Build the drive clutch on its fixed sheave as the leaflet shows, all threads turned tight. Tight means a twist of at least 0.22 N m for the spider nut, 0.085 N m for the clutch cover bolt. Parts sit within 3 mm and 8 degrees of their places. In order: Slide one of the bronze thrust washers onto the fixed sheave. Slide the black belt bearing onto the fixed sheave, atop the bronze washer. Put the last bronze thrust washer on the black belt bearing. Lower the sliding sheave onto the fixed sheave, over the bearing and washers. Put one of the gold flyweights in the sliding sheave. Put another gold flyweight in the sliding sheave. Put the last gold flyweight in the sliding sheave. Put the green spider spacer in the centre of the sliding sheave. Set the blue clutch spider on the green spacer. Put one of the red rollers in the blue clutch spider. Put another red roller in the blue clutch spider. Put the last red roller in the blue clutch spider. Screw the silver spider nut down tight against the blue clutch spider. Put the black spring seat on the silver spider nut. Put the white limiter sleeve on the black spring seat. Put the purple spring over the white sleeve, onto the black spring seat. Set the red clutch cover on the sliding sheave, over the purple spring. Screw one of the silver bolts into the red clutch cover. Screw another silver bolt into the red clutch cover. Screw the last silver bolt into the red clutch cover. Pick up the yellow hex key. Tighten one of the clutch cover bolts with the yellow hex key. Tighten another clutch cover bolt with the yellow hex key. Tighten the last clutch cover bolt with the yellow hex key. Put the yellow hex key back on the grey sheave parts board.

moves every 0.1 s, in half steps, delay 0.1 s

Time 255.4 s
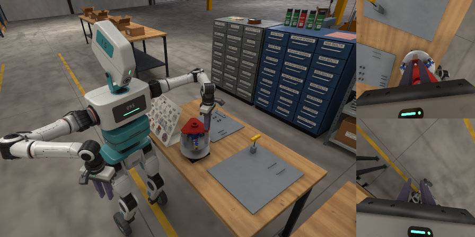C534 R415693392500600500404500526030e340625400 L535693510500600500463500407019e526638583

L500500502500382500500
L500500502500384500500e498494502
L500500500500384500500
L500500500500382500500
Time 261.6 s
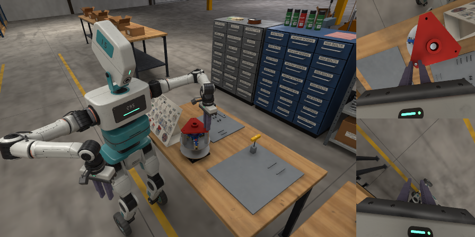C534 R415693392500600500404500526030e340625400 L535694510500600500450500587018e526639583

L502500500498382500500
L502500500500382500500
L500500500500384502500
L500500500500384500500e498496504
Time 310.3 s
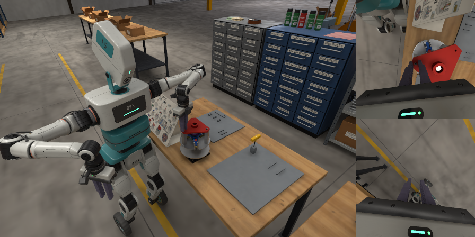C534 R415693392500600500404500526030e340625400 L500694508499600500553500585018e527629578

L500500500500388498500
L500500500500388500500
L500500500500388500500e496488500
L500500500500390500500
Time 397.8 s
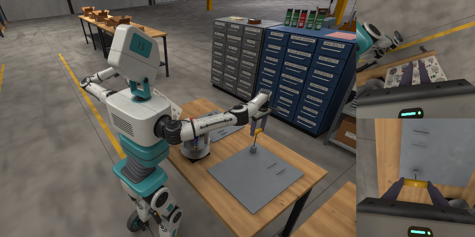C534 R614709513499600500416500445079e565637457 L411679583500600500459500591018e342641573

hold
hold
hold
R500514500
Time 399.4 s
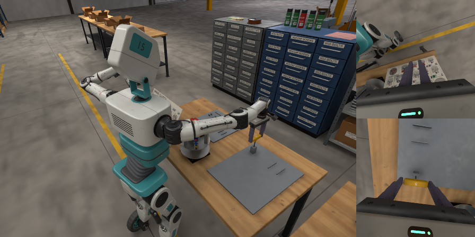C534 R614721513499600501416500446088e565643457 L411679583500600500459500591018e342641573

hold
hold
hold
hold
R500498500
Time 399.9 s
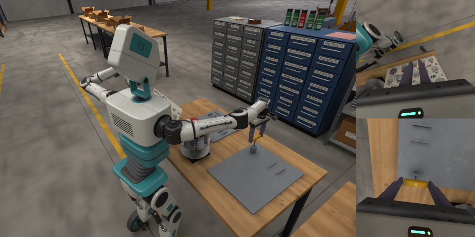C534 R614721513499600501416500446088e565643457 L411679583500600500459500591018e342641573

R500486500
R498472500
R494452497e501470488
R487436491e499458472
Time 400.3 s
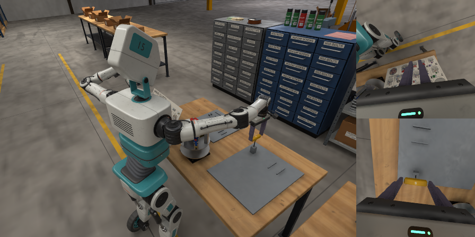C534 R613716513499600501416500446088e565641457 L411679583500600500459500591018e342641573

R472428481
R463428474
R463440474
R469458479
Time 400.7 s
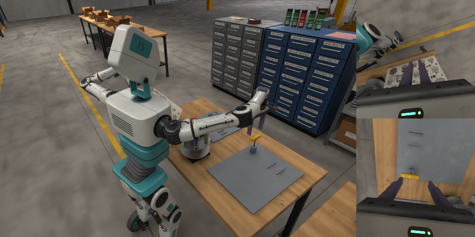C534 R607701509500600501416501446088e565632447 L411679583500600500459500591018e342642573

R480476488
R489486493
hold
hold
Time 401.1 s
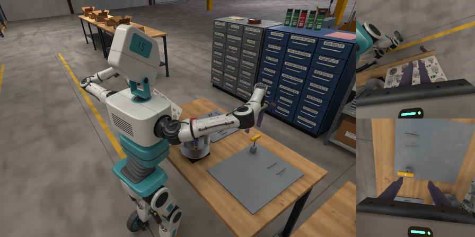C534 R603696507500600501416500446088e565629441 L411679583500600500459500591018e342642573

hold
hold
hold
hold
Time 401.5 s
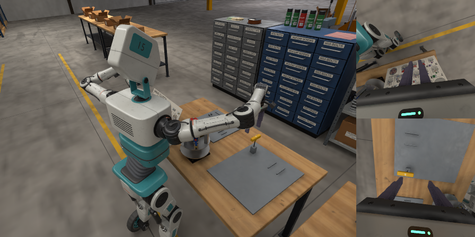C534 R603696507499600501416500446088e565629441 L411679583500600500459500591018e343642573

hold
hold
hold
hold
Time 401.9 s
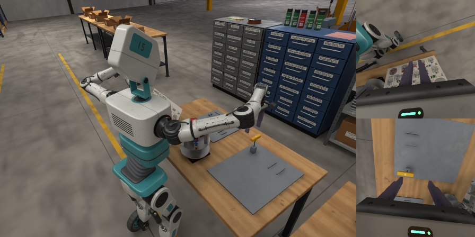C534 R603696507499600501416500446088e565629441 L411679583500600500459500591018e342642573

done
